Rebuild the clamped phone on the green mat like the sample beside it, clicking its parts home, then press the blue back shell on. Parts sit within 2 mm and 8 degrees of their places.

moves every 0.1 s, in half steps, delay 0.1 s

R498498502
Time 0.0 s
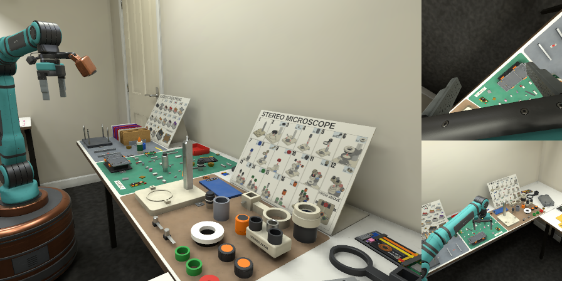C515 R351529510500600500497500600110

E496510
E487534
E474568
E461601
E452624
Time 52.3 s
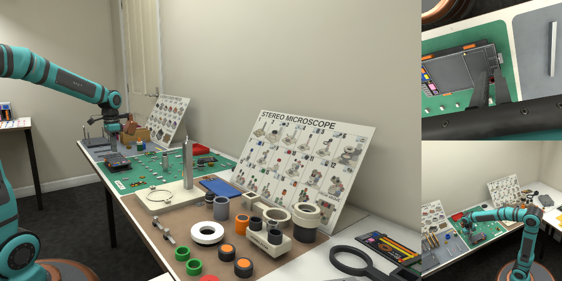C515 R390592544500600500445500584010

hold
hold
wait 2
R498510499
R498522499
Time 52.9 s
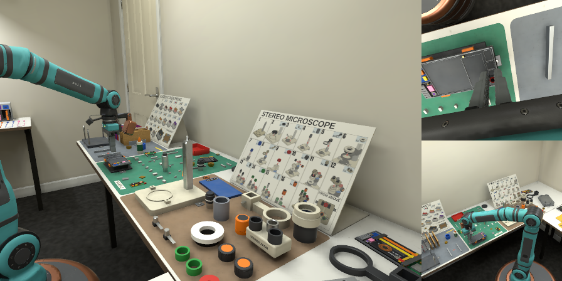C515 R389592545500600500444500583010

R498530499
R499530497
R499526497
R499520497
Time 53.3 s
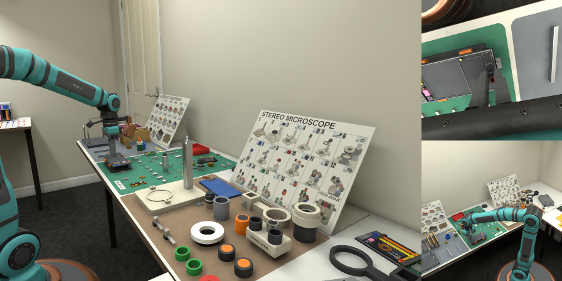C515 R389596545500600500444500583010

R498516499
hold
hold
hold
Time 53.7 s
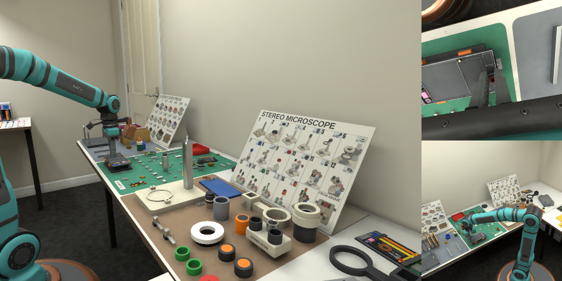C515 R389597545501600500444500583010

R498506499
R498500499
R498498499
R498498499499500502510
R498498499501500503505
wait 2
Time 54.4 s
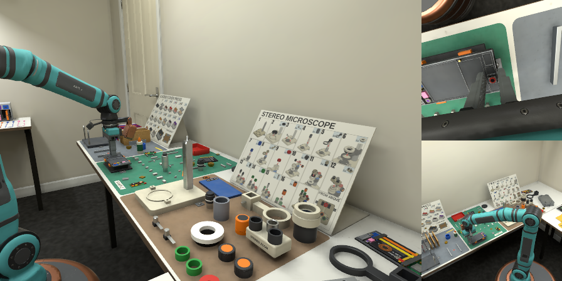C515 R389597545500600500444500583020

R499496497
hold
hold
hold
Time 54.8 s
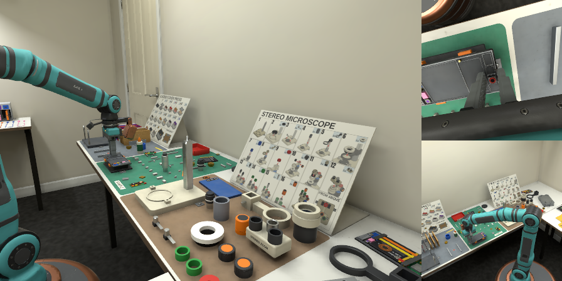C515 R389597545499600500444500583015

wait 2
R501480496501502498500
R507466486501504498500
R525462452500510500500
R547470414500518500500
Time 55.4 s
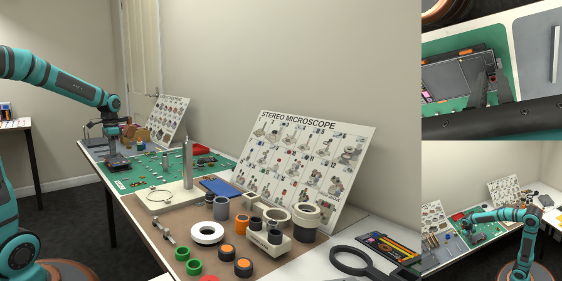C515 R389595544500600500445500583015

R569484375500526500500
R582490351500532500500
R589496339498534499500
R592498334498534499500
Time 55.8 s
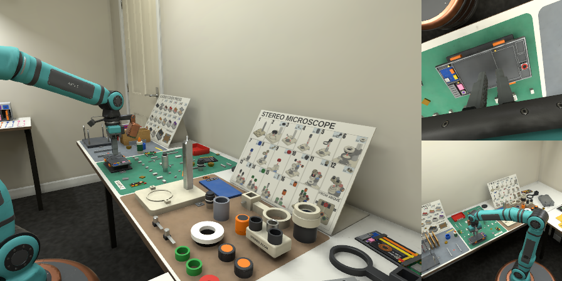C515 R398592529499600501454499589015

R592500331498534499500
R592500330499534497500
R590500332499536497500
R589498335499536498500
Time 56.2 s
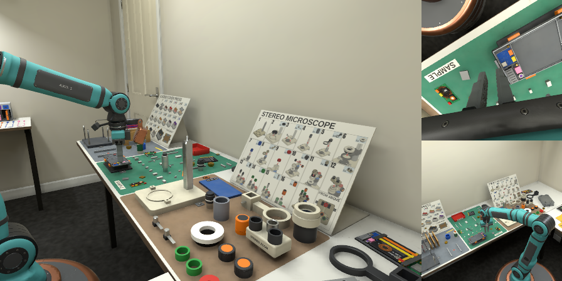C515 R412592504499600501471499596015

R590500337496534499500
R589500338496534499500
R589500338496534499500
R590498337498534498500
